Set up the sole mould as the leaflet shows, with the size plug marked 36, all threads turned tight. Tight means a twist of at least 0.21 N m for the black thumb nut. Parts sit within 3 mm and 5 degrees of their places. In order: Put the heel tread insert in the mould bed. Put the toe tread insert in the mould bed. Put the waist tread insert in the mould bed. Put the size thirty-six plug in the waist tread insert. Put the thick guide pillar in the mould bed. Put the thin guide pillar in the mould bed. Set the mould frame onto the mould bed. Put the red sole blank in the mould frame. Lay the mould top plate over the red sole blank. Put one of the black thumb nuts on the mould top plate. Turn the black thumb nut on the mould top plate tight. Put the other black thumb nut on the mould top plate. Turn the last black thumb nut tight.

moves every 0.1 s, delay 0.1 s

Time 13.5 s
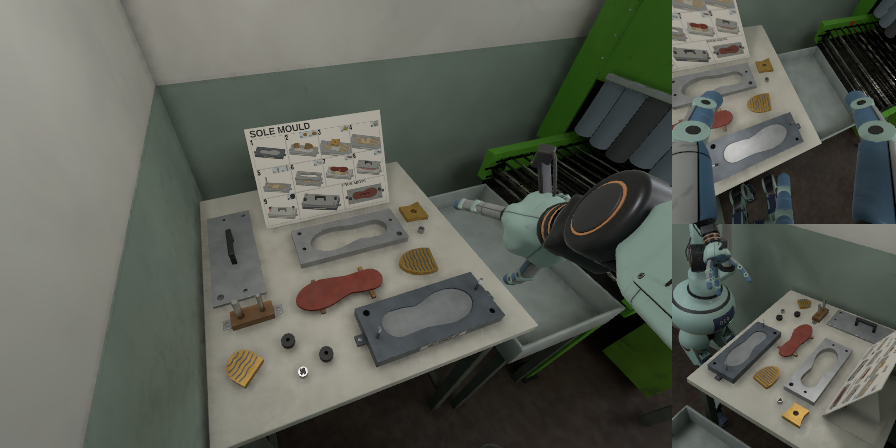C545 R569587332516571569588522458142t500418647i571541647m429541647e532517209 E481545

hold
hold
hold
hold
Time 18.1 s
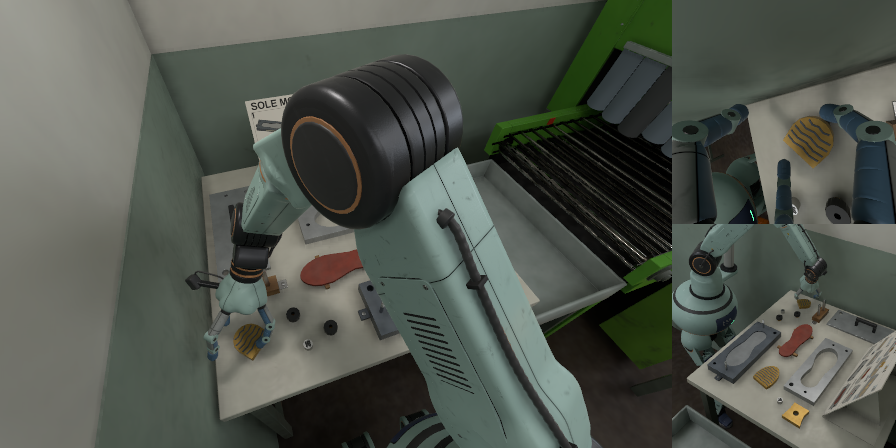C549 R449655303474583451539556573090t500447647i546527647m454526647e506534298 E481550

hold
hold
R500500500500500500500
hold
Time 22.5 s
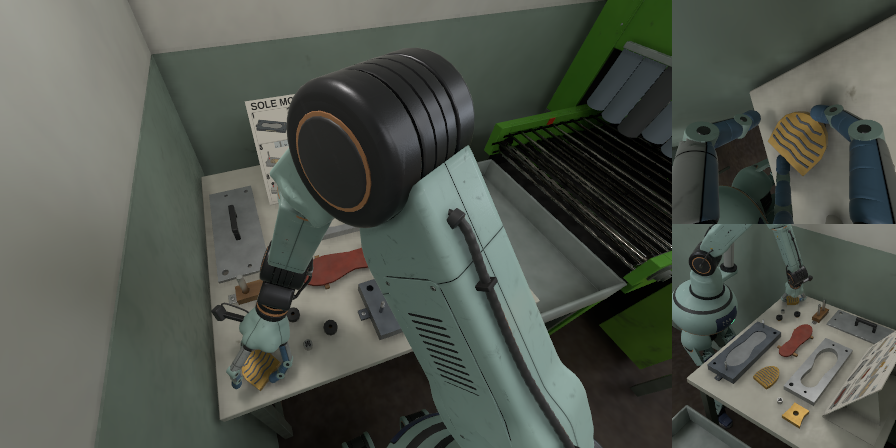C549 R459663290468583454547556568069t500461647i540521647m461522647e508531296 E481550

Ri491503499m507502499
Ri490502499m508501499
Ri489501499m509500499
Ri489500498m510499498
R500500500i488499498
R500494500i487498498m511498498
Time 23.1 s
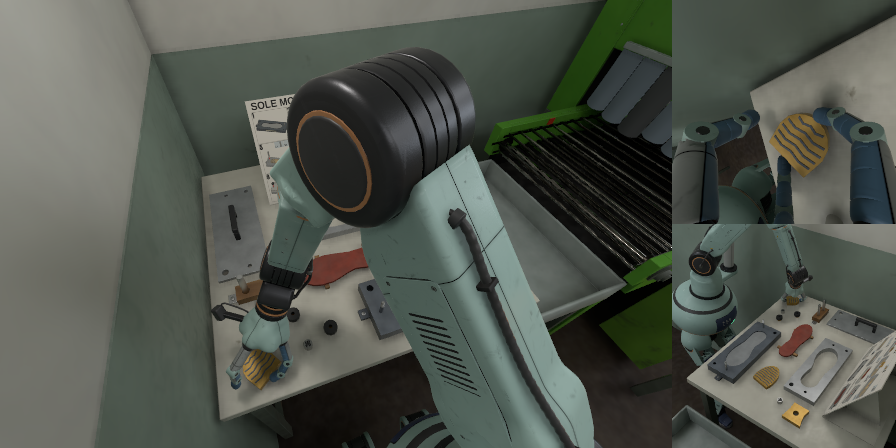C549 R459662290468583454547556568070t500460647i539523647m461523647e508531296 E481550

R500488500i486498498m512498498
R500484500i486497498m513497498
R500484500i485496497m514496498
R500490500i485495497m515496497
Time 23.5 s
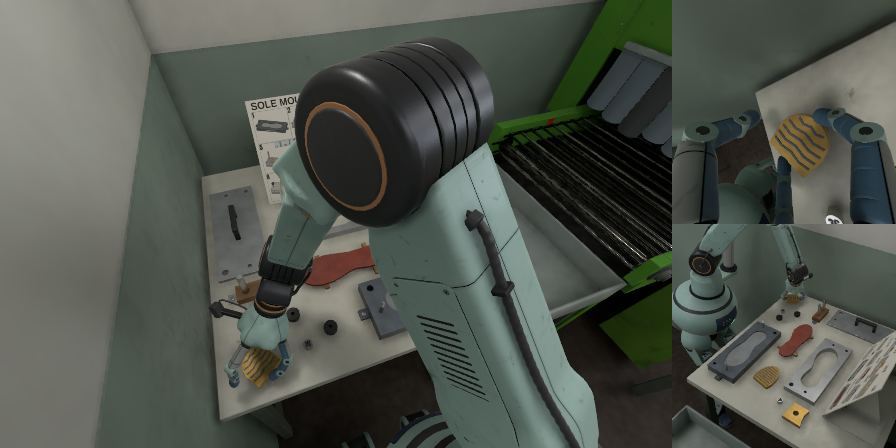C549 R459657291468583454547556568070t500460647i538523647m461523647e511528293 E481550

R500496500i484495497m516496497
Ri484495497m517495497
Ri483495497m517495497
R501498500501500500500i482494496m518495497
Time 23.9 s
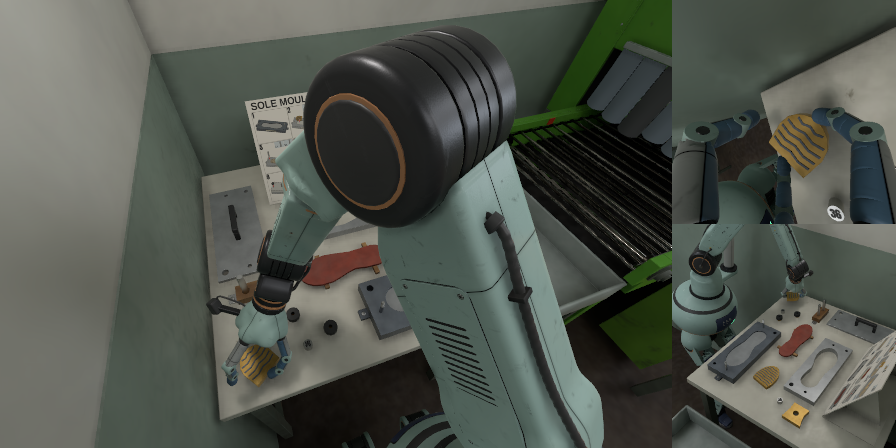C549 R459656291468583454547556568069t500460647i538522647m461522647e512527293 E481550

R505491503504500500500m519495496
R511483508509499501500i481495496
R525480517519497501500i480495496m520495496
R538481525528495501500m521494496
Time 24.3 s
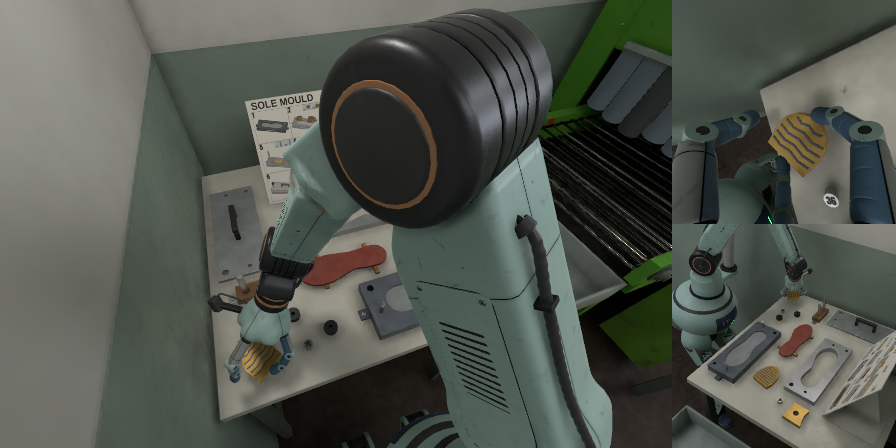C549 R463651293468587462546549574068t500460647i538520647m461521647e520520286 E481550

R546483531531493500500i479495495m521494495
R550486534531491498500m522495495
R553489536527489496500i478496495m523496495
R554491535521488494500i477496495
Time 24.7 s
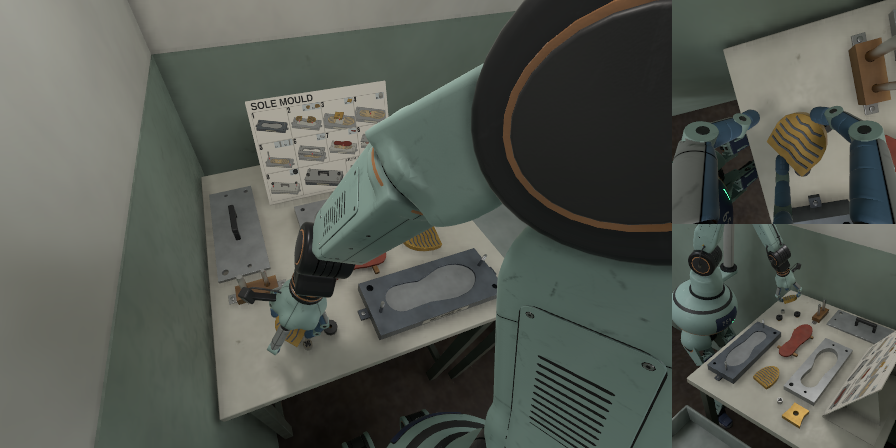C549 R483644308470595500536512593068t500460647i538520647m462520647e536511273 E481550

R555493534512486491500m524496495
R556496532504484489500i476496494m525496494
R559498531495482487500
R560500529486481486500i475496494m526496494
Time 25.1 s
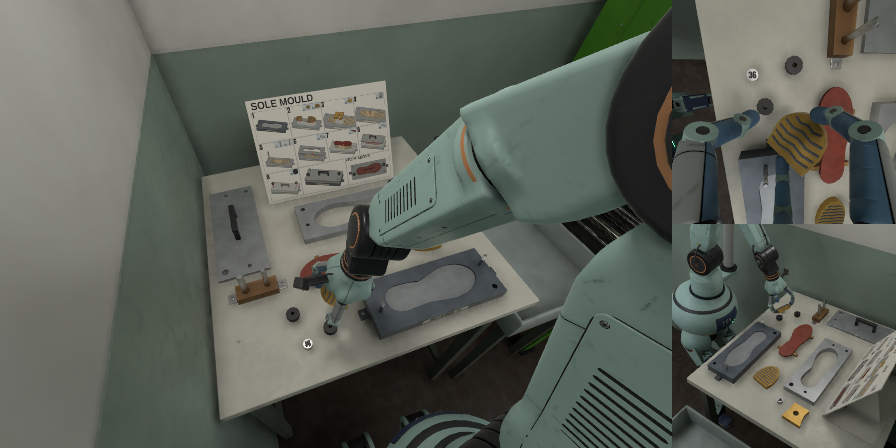C549 R506642322479598506514496599067t500460647i538520647m462520647e541510273 E481550

R561503526477480485500m527496494
R557506520471479484500i474497494
R544514505469478485500i473497493m528496493
R529522490470478488500
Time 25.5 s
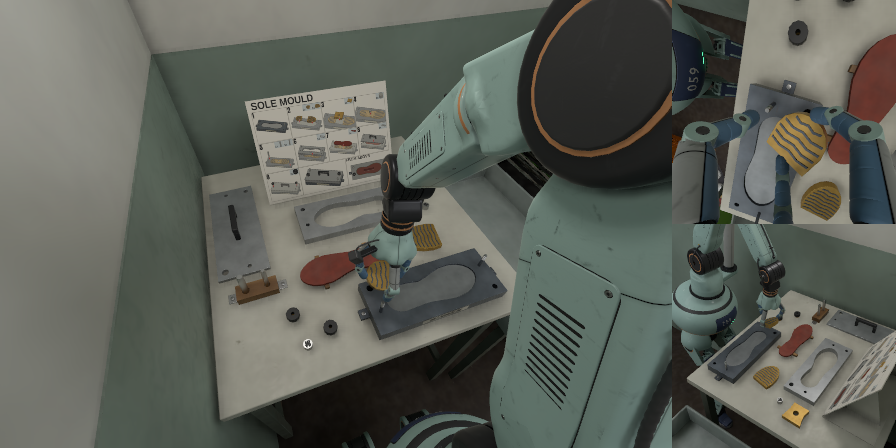C549 R532643330502595469486531594067t500460647i538520647m462520647e539520295 E481550

R515524485479484492500i472496493m529497492
R505521488488492496500m530497492
R501512493495497499500i471496493
Ri471496492m531496491
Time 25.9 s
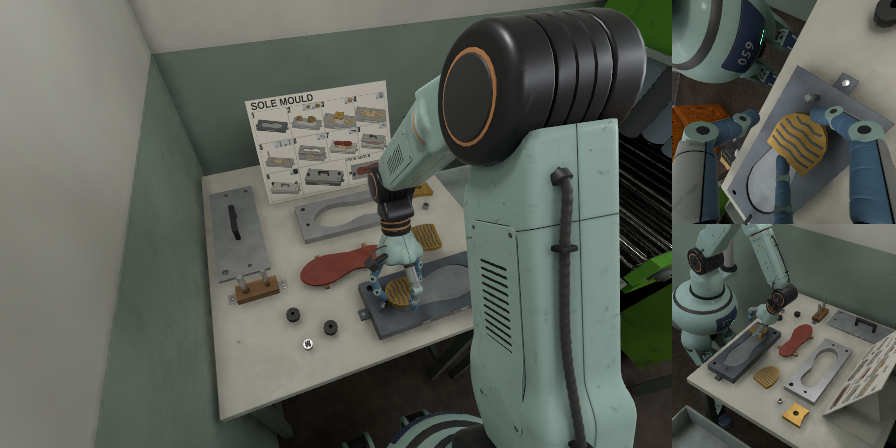C549 R538652324518582446473557578068t500460647i538520647m462520647e536529308 E481550

Ri470496492
R500500500i469496492m531495491
Ri469496491m532495491
Ri468496491m532495490
R500500500m533495490
Ri467496490
R500500500501500499500i466496490
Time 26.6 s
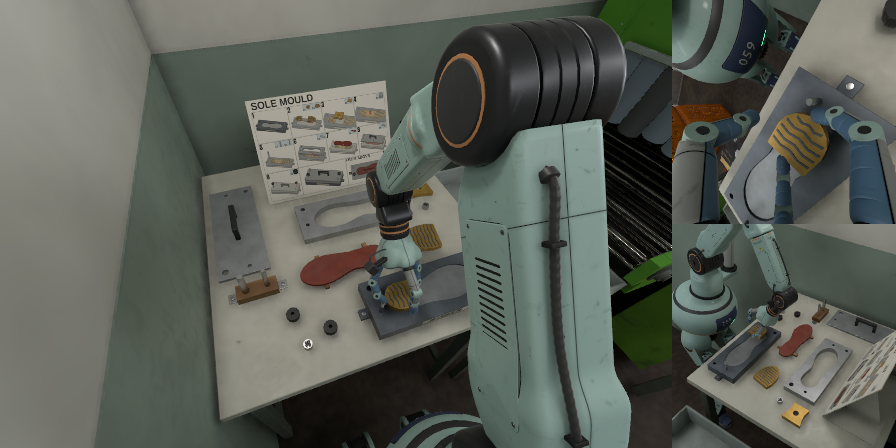C549 R538652324518582446473557578068t500460647i538520647m462521647e536529308 E481550

R502500502502500497500m534495489
R503501504504501496500i465495489
R503503504504501497500m535494489
R503505502502500498500m536494488
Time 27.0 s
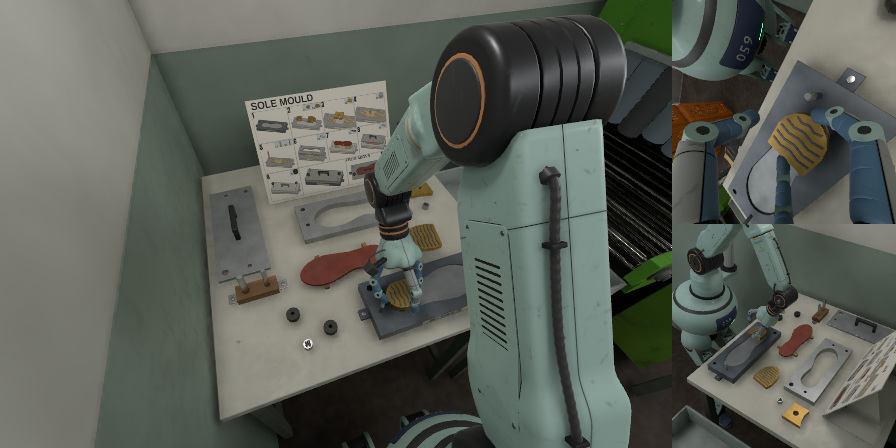C549 R539653326522584450476554580068t500460647i538521647m462521647e535529308 E481550

R501505501i464495488
R500504501500500499500
R499502500i463494488m537494488
R498501499i463494487m537494487
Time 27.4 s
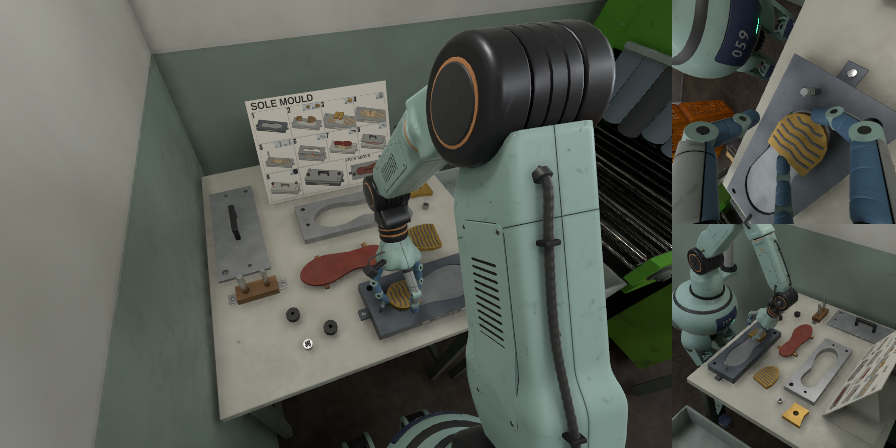C549 R539655326523584450477555580068t500460647i538521647m462521647e535530309 E481550

R498501499500500502500i462494487m538494487
R500501500499500504500m538493486
R501501500499500504500i462494487m539493486
R501501500499500504500i461494487
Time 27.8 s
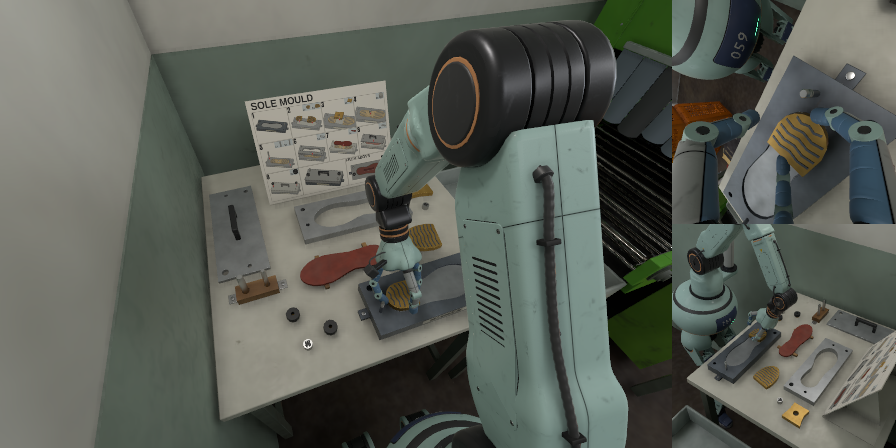C549 R539656326519584449474554580067t500460647i537520647m462521647e536530309 E481550

Ri461494486m540493485
Ri460494486
R500500500m541493485
hold
Rt500493500i464497488m536496487
R501499498t500481500i474504494m527503493
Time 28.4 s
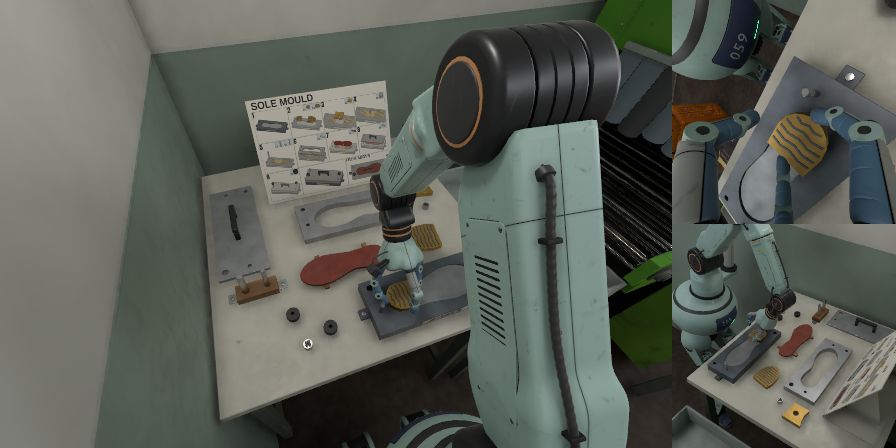C549 R539656326517584449473554580068t500459647i538520647m462521647e537530309 E481550

R501497496t500476500i482510498m519509497
R501497495i485511499m516509498
R501498496i489510499m513507498
R501499498i492510499m512507498
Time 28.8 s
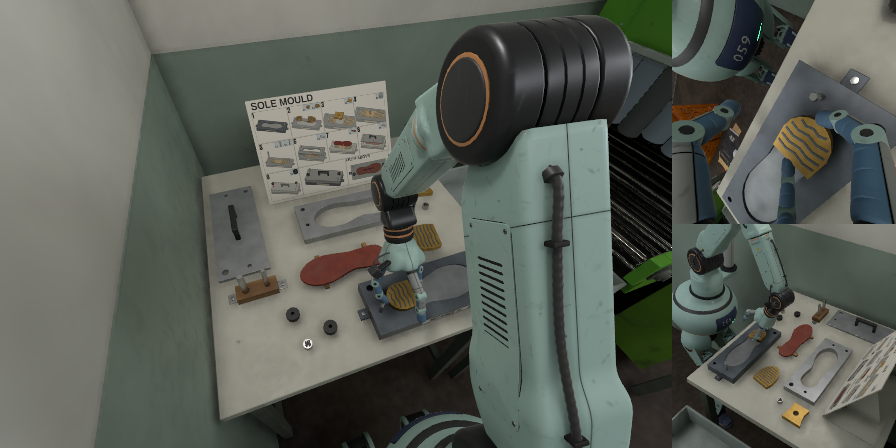C549 R540654324517584449473554580092t500436647i537529647m460532647e537529308 E481550

R501499498i495510499m509506499
Ri498510499m506505499
R500500499i502509499m503503499
Ri505508500m500502500
